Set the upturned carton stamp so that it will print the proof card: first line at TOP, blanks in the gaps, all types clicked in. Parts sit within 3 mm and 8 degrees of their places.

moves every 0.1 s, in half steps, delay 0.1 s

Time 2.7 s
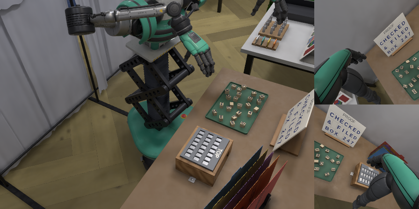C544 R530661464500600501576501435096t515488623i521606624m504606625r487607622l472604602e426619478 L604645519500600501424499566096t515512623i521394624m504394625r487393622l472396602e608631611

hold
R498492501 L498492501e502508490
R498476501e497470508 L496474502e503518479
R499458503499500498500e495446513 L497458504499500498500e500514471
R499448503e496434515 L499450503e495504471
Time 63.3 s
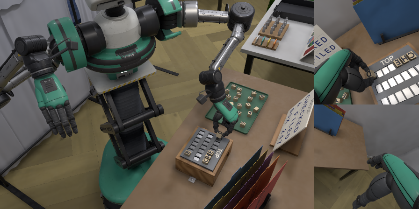C544 R427649390500600500549500413096t515488623i521606624m504606625r487607622l472604602e352656422 L550709422482598494416488552006t515468624i515438625m507455563r490457556l478458551e576641513

L502522504496506502500
L503522505496504502500
L502516504
L500510500
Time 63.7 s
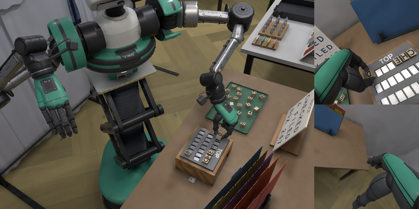C544 R427649390500600500549500413096t515488623i521606624m504606625r487607622l472604602e352656422 L550713423481598493417488555006t515468624i515438625m507455563r490457556l478458551e576642515

L502506499
L503504501501500497500
L504504503502500495500
L500504500505500487500
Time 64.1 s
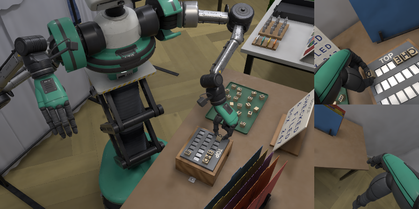C544 R427649390500600500549500413096t515488623i521606624m504606625r487607622l472604602e352656422 L550714423481598493417488555006t515468624i515438625m507455563r490457556l478458551e576643515

L495504498508500479500
L492504497508500476500
L492504497508500480500
L496502497506500488500
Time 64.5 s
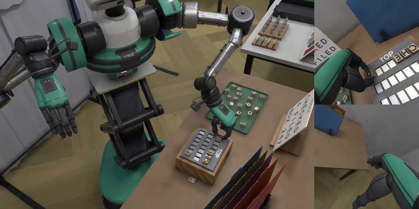C544 R427649390500600500549500413096t515488623i521606624m504606625r487607622l472604602e352656422 L550715423494600497416497555006t516468624i515439625m507455563r490457556l478458551e575643509

hold
hold
L500502500t500489497i502511497
Lt500496499i501504499
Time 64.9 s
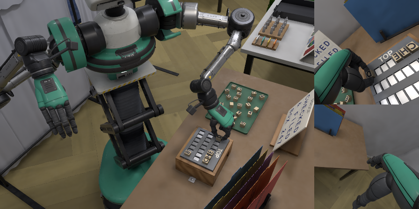C544 R427649390500600500549500413096t515488623i521606624m504606625r487607622l472604602e352656422 L550715423499600500416500555006t516468624i515439625m507455563r490457556l478458551e575643506

Lt500501500i500499500
Lt500501500i500499500
Lt500502500i499498500
L500498500t500502500i500498500
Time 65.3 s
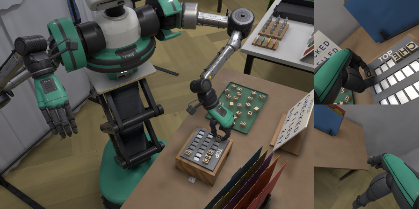C544 R427649390500600500549500413096t515488623i521606624m504606625r487607622l472604602e352656422 L550716422499600500416500555009t516470625i515437625m507455563r490457556l478458551e575643505

L500490500t500504500i500496500
L498482501t500504500i500497500m500500502r500501502l500501501
L498476501503498505500m500501506r500501504l500502504
L496476502507496510500r500502507l501503504
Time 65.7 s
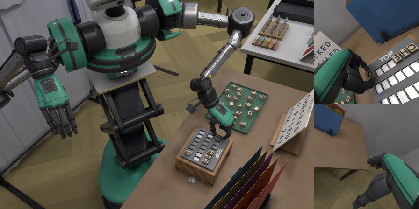C544 R427649390500600500549500413096t515488623i521606624m504606625r487607622l472604602e352656422 L549713423499600500416499555015t516474625i515433625m507455564r490458557l478459551e575643506

L487484511510496511500m499499504r500501506l501501505e499486498
L476494516507496510500m499499504r500500504
L481506511m500500502r500500502l500500503
L492516506m500500502r500500502
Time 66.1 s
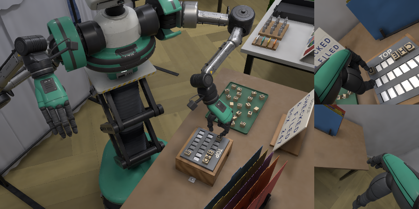C544 R427649390500600500549500413096t515488623i521606624m504606625r487607622l472604602e352656422 L546711425491600505415490552016t516475625i515432625m506455570r490459564l478461557e575641506

L500518500m500500502l500500502
L500522500i500499500r500500502
L499522503m500500502l501500501
Lt499500500
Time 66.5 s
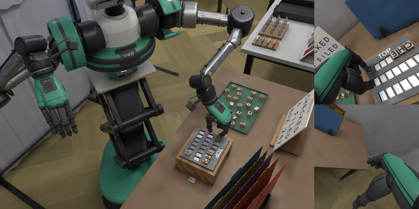C544 R427649390500600500549500413096t515488623i521606624m504606625r487607622l472604602e352656422 L546712425492600503415492552014t516475625i515435624m506456572r490459566l478461559e575642506

Li499496502m500501501
Li499495502m500501501
Lt500497500i500497502
L497514504t500496499i500499500
L499504503t501491498i501504499m500500499r500500498l500500499
L503480507504502503500t501488497i501510498m500500497r500500497l500500497
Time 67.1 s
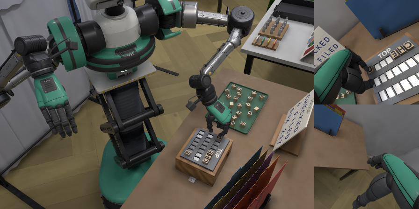C544 R427649390500600500549500413096t515488623i521606624m504606625r487607622l472604602e352656422 L546712425492600503415492552011t515472624i515434625m506457574r490460566l479461559e575642506

L513456518503504501500t501489497i502511497r500500497l501500497
L542450546500510500500i501507498m500500497r500500497
L570464577499516498500t499510503i499491503m500500502r500500502l500500502
L586482592499522498500t499512503r500500502
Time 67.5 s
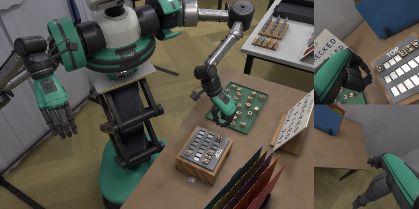C544 R427649389500600500549500413096t515488623i521606624m504606625r487607622l472604602e352656422 L552705431492600505418491556000t516460621i517445622m506457570r490460563l479461556e576639514

L590496595499524498500
L590502595498524496500i499498500m500500502r500500501l500500501
L590502595498524496500r500500501
L588502595498526496500e437506628
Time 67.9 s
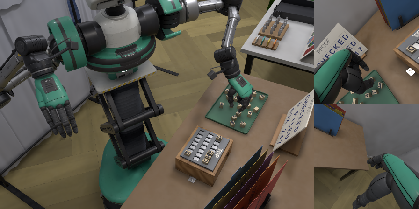C544 R427649390500600500549500413096t515488623i521606624m504606625r487607622l472604602e352656422 L571703452495600505429493570011t515472624i515435625m507457574r490460565l479461559e572639547

L591502596498528496500e432510612
L591504596496528497500e431508588
L590504595496526497500e438502570
L591514596498526496500e451500550
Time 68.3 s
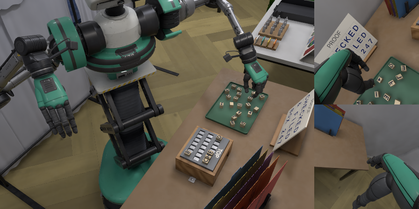C544 R427649390500600500549500413096t515488623i521606624m504606625r487607622l472604602e352656422 L590704472497600503444496582011t515472624i515435625m507457574r490460566l479461559e558641570

L589520593498526496500e465504533
L584536586496526497500e481508516
L572562576497524499500
L551576551497520499500
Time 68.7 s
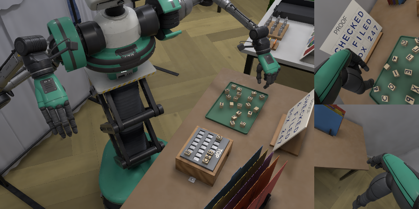C544 R427649390500600500549500413096t515488623i521606624m504606625r487607622l472604602e352656422 L608710491499600501460499591011t515472624i515435625m507457574r490460566l479461559e550641578

L528580526499516498500
L510566511499510498500
L502546504499506498500
L500526500499504498500
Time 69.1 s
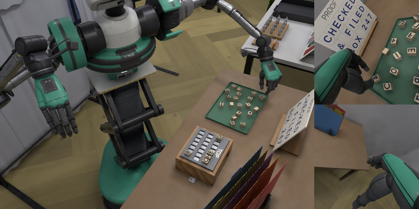C544 R427649390500600500549500413096t515488623i521606624m504606625r487607622l472604602e352656422 L613726497500600500469500595011t515472624i515435625m507457574r490460566l479461559e553644575

L500514500
hold
hold
hold
